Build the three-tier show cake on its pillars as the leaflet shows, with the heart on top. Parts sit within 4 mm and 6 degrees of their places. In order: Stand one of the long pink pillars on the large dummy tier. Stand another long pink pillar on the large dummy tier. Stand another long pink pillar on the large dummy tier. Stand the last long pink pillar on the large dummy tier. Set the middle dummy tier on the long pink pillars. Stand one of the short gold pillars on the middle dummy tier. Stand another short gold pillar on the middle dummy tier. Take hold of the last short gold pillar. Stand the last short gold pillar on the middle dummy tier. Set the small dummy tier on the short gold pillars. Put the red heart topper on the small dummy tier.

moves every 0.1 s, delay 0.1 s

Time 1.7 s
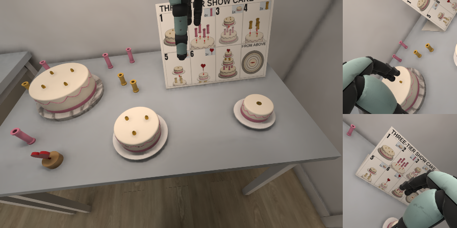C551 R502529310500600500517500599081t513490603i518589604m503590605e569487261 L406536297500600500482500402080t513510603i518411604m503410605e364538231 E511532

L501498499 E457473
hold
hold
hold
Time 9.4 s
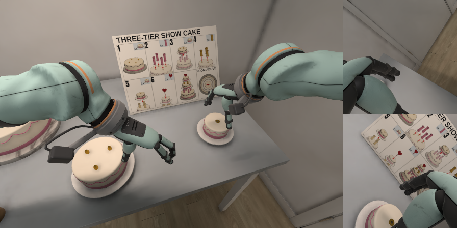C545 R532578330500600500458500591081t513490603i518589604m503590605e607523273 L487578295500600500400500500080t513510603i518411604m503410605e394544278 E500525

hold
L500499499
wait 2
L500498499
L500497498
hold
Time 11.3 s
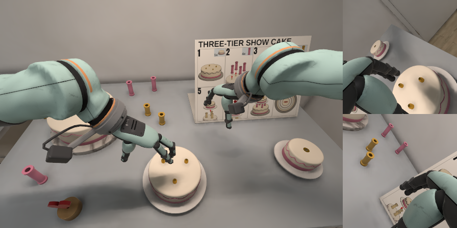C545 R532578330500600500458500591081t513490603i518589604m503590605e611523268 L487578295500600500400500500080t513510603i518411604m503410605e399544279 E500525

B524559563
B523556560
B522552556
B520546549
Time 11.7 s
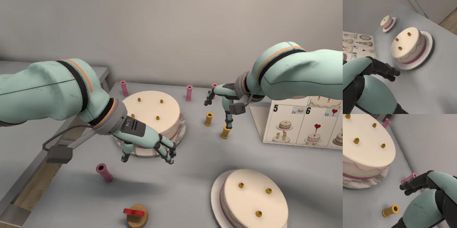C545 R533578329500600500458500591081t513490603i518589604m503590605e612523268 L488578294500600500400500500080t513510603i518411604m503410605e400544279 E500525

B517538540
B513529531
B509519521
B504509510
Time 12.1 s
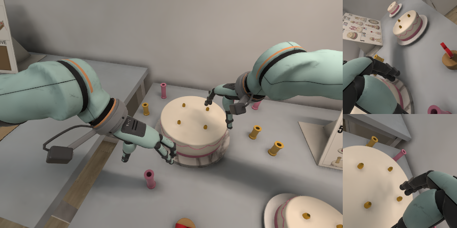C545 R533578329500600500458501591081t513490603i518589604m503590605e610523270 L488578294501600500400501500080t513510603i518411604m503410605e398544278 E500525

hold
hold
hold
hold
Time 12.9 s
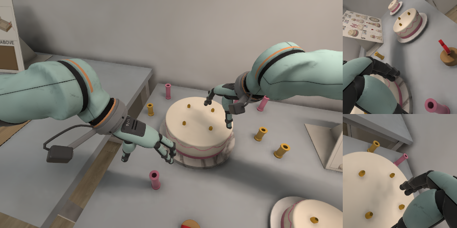C545 R532578330500600500458500591081t513490603i518589604m503590605e607523272 L487578295500600500400500500080t513510603i518411604m503410605e395544278 E500525

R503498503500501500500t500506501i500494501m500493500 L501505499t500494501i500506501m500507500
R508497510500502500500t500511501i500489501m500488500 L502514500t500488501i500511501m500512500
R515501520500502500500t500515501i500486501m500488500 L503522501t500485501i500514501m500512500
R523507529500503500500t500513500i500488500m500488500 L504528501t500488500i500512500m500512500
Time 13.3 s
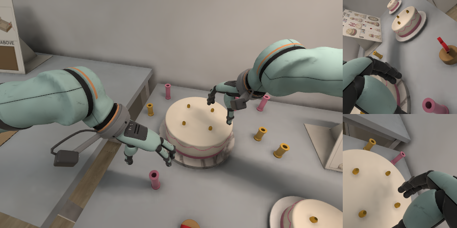C545 R535578333500600500460500591070t513498605i518580606m503581605e607523273 L488582295500600500400500500069t513502605i518420605m504419605e395546279 E500525

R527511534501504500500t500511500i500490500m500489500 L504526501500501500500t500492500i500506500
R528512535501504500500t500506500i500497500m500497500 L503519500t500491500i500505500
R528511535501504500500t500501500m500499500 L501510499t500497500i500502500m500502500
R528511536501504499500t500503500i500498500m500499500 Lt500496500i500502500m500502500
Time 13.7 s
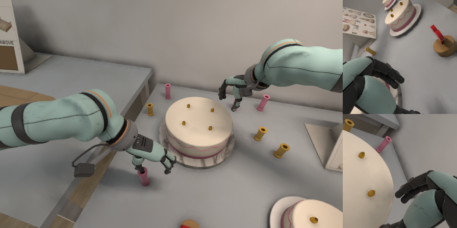C545 R547583349500600499465501594048t513510605i518570606m503571605e607528274 L489593296500600500400500501047t513490605i518430606m504429605e396553279 E500525

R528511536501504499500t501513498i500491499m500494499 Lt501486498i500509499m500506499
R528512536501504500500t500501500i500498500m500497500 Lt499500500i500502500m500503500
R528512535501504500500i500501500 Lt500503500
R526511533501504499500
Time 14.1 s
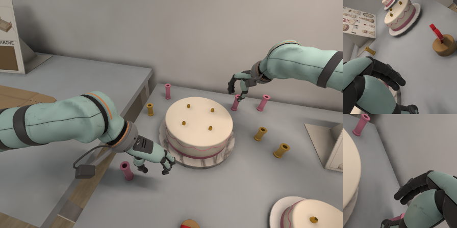C545 R559589365499600499470501595039t513515604i518565605m504567605e604535279 L489593296500600500400500501037t513484604i518435605m504433605e396554279 E500525

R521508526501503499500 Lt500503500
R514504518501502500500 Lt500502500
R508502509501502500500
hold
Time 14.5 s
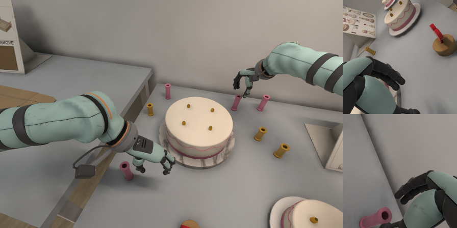C545 R567593376499600499474501597044t513511605i518567605m503568605e598541283 L489593295500600500400500501043t513488604i518433606m504432605e396554279 E500525

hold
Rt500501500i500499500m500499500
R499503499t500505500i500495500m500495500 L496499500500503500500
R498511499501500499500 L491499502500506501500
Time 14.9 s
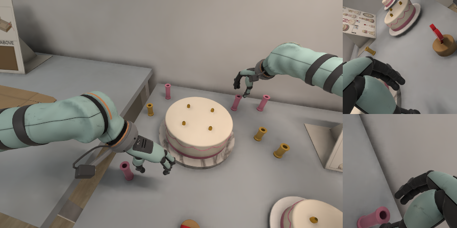C545 R568594376500600500475500597043t513512605i518567605m504567605e598542284 L489593296500600500400500501043t513489604i518433606m504432605e396554279 E500525

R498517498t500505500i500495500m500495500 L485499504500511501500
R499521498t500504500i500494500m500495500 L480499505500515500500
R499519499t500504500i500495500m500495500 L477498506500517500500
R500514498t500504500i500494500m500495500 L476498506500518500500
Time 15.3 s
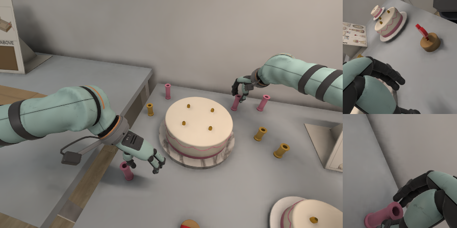C545 R567602376501600500475500597030t513518605i518560606m504560605e597545284 L482593298500600500402500520044t513489604i518433606m504432605e393554277 E500525

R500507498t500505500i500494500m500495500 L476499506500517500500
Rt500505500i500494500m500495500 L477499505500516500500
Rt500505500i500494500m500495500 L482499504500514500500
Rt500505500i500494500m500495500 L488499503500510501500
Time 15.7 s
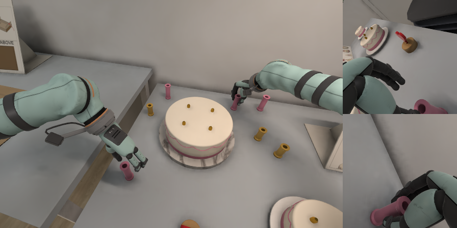C545 R567606376501600501475500597019t513522605i518553606m504554605e597548285 L472593301500600500410501544044t513489604i518433606m504432605e391555275 E500525

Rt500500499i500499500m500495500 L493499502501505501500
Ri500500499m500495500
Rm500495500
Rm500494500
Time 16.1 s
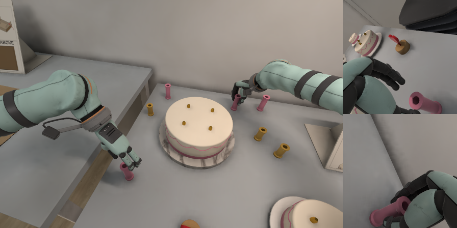C545 R567606376501600501475500597016t513522604i518552606m504549606e597548285 L469593301500600500414500550044t513489604i518433606m504432605e391555275 E500525

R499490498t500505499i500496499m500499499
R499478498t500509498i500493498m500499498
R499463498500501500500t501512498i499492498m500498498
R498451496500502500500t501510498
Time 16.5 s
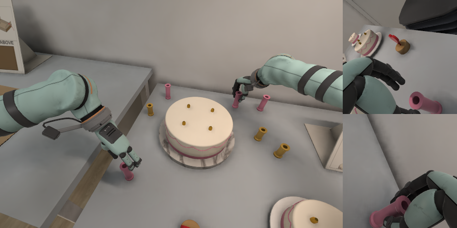C545 R567599376501600501475500597014t512522604i518551605m503547605e598546284 L469593301500600500413500550044t513489604i518433606m504432605e391555275 E500525

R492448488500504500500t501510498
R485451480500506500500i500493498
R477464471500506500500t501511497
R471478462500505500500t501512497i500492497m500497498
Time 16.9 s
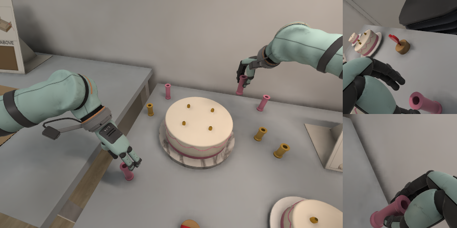C545 R562579370501600501482499598014t512523604i518551605m503547605e600534281 L469593301500600500413500550044t513489604i518433606m504432605e391555275 E500525

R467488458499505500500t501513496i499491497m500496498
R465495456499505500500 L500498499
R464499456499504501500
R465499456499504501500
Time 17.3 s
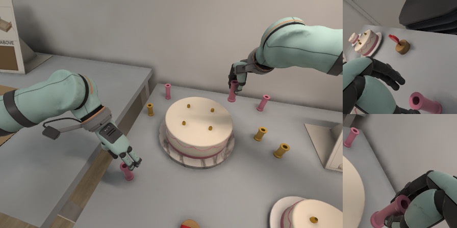C545 R548575352501600501489499599013t512524604i517551605m503547605e604526276 L469593302500600500413500550044t513489604i518433606m504432605e391555275 E500525

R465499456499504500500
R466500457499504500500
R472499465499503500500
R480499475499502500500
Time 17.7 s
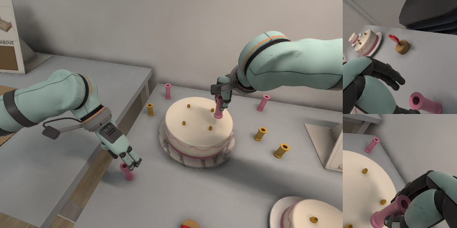C545 R534575334501600501495499600013t512524604i517551605m503547605e602522276 L469593302500600500413500550044t513489604i518433606m504432605e391555275 E500525

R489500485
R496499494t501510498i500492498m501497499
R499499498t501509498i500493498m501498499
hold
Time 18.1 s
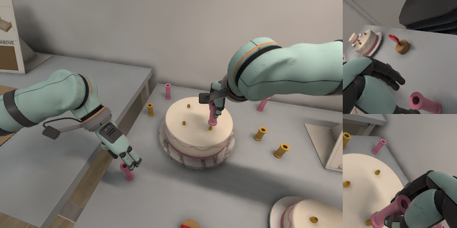C545 R529575329501600501497499600013t512523604i518551606m503547605e599519277 L469593302500600500413500550044t513489604i518433606m504432605e391555275 E500525

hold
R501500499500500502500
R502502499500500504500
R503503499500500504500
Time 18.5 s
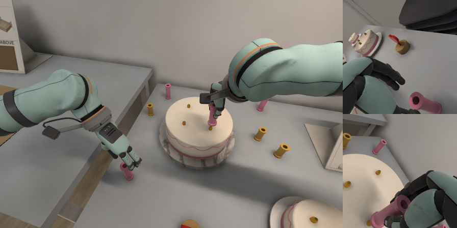C545 R530575329499600500496500600014t512523604i518551606m504548605e600520277 L469593302500600500413500550044t513489604i518433606m504432605e391555275 E500525

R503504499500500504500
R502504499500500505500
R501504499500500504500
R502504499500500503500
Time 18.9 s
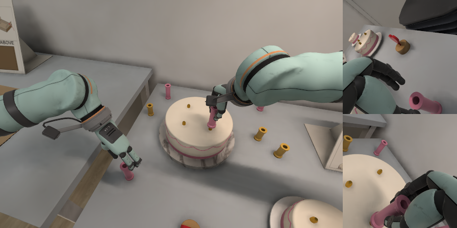C545 R530578329492600500496500600014t512523604i518551606m504548605e603522276 L469593302500600500413500550044t513489604i518433606m504432605e391555275 E500525

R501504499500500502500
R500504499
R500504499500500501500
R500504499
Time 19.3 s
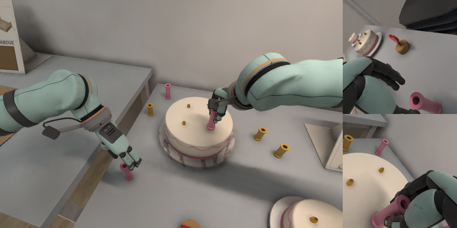C545 R530580329490599500496500600014t512523604i518551606m504548605e604524276 L469593302500600500413500550044t513489604i518433606m504432605e391555275 E500525

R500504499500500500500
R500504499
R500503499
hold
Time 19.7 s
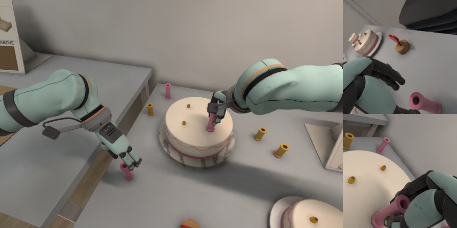C545 R530582329489599500496500600013t512523604i518551606m504547605e604526276 L469593302500600500413500550044t513489604i518433606m504432605e391555275 E500525

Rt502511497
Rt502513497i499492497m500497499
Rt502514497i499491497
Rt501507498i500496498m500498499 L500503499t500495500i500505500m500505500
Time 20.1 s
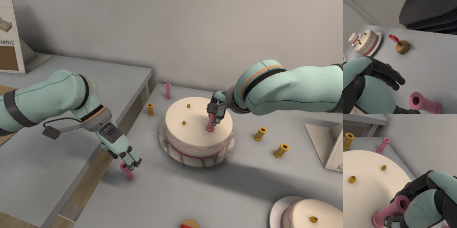C545 R530583330489599500496499600013t512523604i517550605m504547605e604526276 L469593302500600500413500550044t513489604i518433606m504432605e391555275 E500525

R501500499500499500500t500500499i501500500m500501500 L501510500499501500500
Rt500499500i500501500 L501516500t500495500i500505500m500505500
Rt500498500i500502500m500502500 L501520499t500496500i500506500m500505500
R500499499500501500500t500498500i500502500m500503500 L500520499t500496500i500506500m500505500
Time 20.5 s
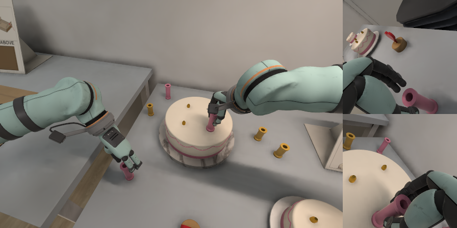C545 R530583329489599500496500600016t512521604i518552605m504548605e604526276 L469599302500600499414500551033t513484604i518438606m504438605e391558275 E500525

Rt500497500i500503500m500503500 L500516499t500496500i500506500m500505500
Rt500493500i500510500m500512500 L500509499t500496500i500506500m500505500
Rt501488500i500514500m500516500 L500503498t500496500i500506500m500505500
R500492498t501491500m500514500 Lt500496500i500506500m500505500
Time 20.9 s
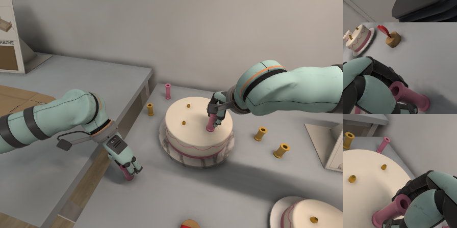C545 R530583329489599500496500600029t512516604i518559605m504556605e604526276 L469606302500600499414500551022t513480605i518446606m504444605e392562275 E500525

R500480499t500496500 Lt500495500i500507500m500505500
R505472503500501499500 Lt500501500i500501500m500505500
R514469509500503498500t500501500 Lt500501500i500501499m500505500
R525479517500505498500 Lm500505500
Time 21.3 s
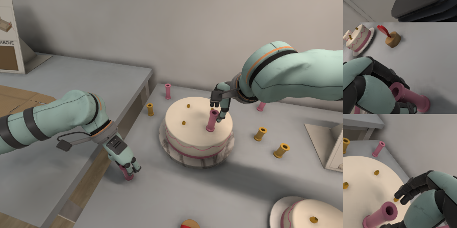C545 R532574331490600500498500600045t512510604i518567605m504567605e604523275 L469606302500600499414500551017t512479605i518449606m504450605e392562274 E500525

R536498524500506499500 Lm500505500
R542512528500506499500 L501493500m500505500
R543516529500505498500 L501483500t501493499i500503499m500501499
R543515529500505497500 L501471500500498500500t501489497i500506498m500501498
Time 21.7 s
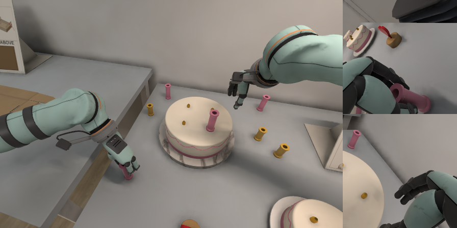C545 R548575342492600500506500600044t513511604i518567605m504567605e608524271 L469604302500600499414500551015t513480605i518449605m504455606e392561275 E500525

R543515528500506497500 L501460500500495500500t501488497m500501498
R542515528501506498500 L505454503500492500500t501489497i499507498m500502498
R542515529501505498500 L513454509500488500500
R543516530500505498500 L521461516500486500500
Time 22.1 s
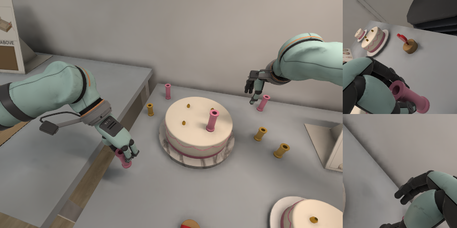C545 R567582355495600500514501599044t513511604i518567605m504567605e611530271 L471587303500600500409500542013t513477604i518449605m503454605e391553276 E500525

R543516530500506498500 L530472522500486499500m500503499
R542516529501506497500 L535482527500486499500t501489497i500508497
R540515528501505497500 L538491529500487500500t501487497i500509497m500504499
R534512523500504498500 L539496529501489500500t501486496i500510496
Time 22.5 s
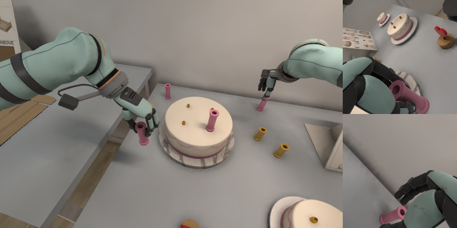C545 R586590369498600499522501597044t513511604i518567605m504567605e608536275 L485576314500600499402500522012t513477604i518449605m503454605e401546283 E500525

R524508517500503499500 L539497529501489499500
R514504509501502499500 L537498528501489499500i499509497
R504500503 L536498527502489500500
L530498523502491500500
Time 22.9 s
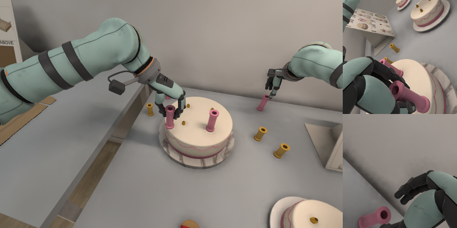C545 R596594375500600499526501597044t513511604i518567605m504567605e604541279 L502575327500600498400500506012t512476604i518449605m503454605e417545291 E500525

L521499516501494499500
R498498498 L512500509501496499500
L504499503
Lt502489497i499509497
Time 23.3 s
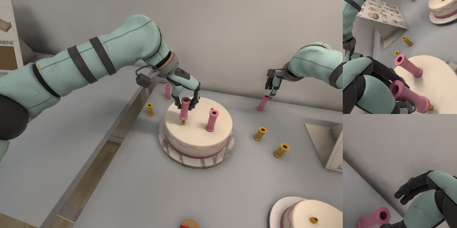C545 R596594375500600500526501597044t513511604i518567605m504567605e604541279 L510575334500600499400500497012t512476604i518449605m503454605e428544294 E500525

Lt501491498i499507498m501503499
L499499499
L499500499
L499502499499500499500m500503498
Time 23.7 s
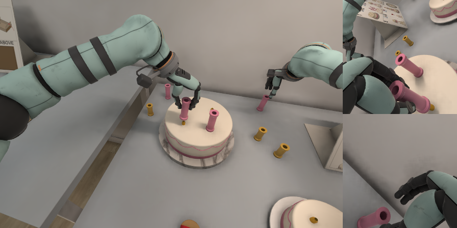C545 R596594375500600500526500597044t513511604i518567605m504567605e604541279 L510575334500600500400500497012t512477604i518449606m504454606e429544294 E500525

L498504500498500498500
L498504500498500498500
L498504499498500499500
L499504499498500499500
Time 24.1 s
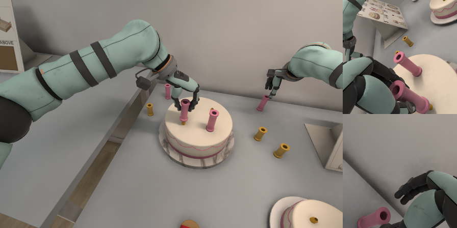C545 R596594375500600500526501597044t513511604i518567605m504567605e604541279 L510577334503600497400502497012t512477604i518449606m503454605e428546294 E500525

L499504499498500499500
L499504499
L499504499
L499504499
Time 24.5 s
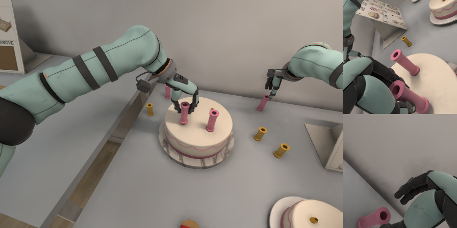C545 R596594375500600500526500597044t513511604i518567605m504567605e604541279 L510580334503600494400503497012t512477604i518449606m503454605e429548294 E500525

L498504499
L498504499
L499504498
L499502498
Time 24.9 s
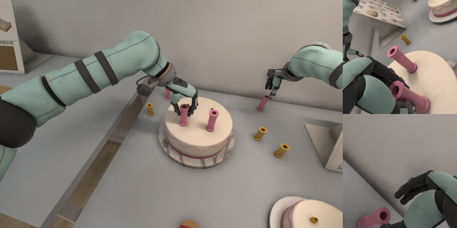C545 R596594375500600500526500597044t513511604i518567605m504567605e604541279 L510582334503600495400503497012t512477604i518449606m503454605e428550294 E500525

L499500499t502489497m500502499
L499499499t502488497i500508497
hold
Lm500503499
hold
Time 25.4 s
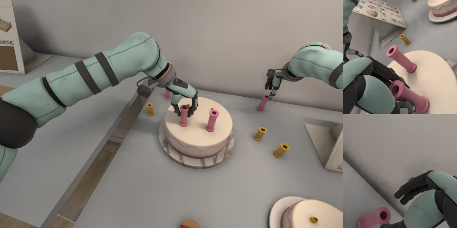C545 R596594376500600500526501597044t513511604i518567605m504567605e604541280 L510583334503600495400503497012t512477604i518449605m503454605e428550294 E500525

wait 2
R499500498t500505500i500495500m500496500 Lt501493498i499505498m500501499
R498507498 Lt500499500i500501500m500501500
R498514498t500505500i500495500m500496500 L499499499500499500500t500501500i500499500m500499500
R499519498t500504500i500495500m500496500 L499498499500500500500t500501500i500499500m500498500
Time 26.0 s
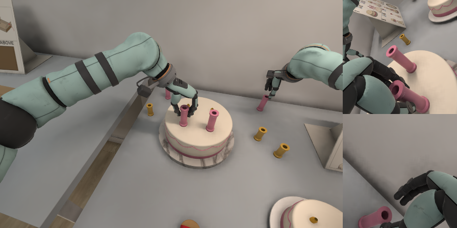C545 R595595375500600500526500597038t513514604i518564605m504564605e604542280 L510583334503600495400503497013t512477604i518449605m503454605e428550294 E500525

R499520499t500504500i500495500m500496500 Lt500502500i500498500m500497500
R499516498t500504500i500495500m500496500 Lt500502500i500497500m500497500
R499509498t500504500i500494500m500496500 Lt500507500i500492500m500490500
R499503498t500504500i500494500m500496500 Lt501511500i500487500m500488500
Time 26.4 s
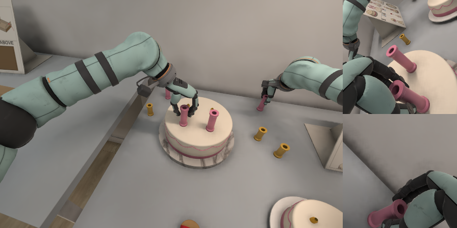C545 R595604375500600499526501597028t513518604i518558605m504560605e603546280 L510583334503600494400503497018t512479604i519446606m503451605e428550294 E500525

Rt500504500i500494500m500496500 L499494498t501510500i499488500m500484500
Rt500504500i500494500m500496500 L499484499t500505500
Rt500499500i500499500m500496501 L497473499500498500500t500501500
Rt500499500m500496500 L492463499501493500500
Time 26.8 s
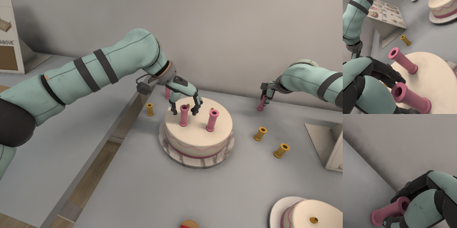C545 R595606375500600500526500597019t513522605i518552606m504555605e603547280 L510580334503600494400503497043t513490604i518433606m503435605e429548294 E500525

Rm500495500 L482460499501489500500
Rm500495500 L466468500500486500500
R498493498m500495500 L454477501500484500500
R498482499m500495500 L449481502500483500500
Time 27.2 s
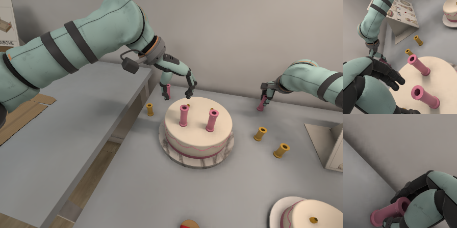C545 R595606375500600500526501597018t512521605i518552606m504549605e603547280 L502565335504600496402503481044t513489604i518432606m503433605e420539291 E500525

R498469498501501500500m500494500 L449482502500483500500
R498456497501502500500t500506499i499496499m500499499 L450481501500484501500
R493450496500502500500t501509498i499494498m500500498 L451481500500484501500
R482450494500503500500t501509498m500500498 L450482501500484501500
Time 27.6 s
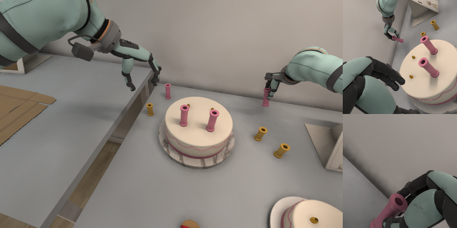C545 R595594375500600500527500596015t513521605i518551606m504545606e605542279 L480557336504600498410503457044t513489604i518432606m503433605e403534283 E500525

R470458492500504500500t501510498i500494498m500498499 L450482502500484501500
R459471489500505500500t501510498i500493498 L450481502500484501500
R451483486499504500500t501512497i500492498m500497499 L451482501500484501500
R448492485499504500500t501513496i499491497 L453483501500484501500
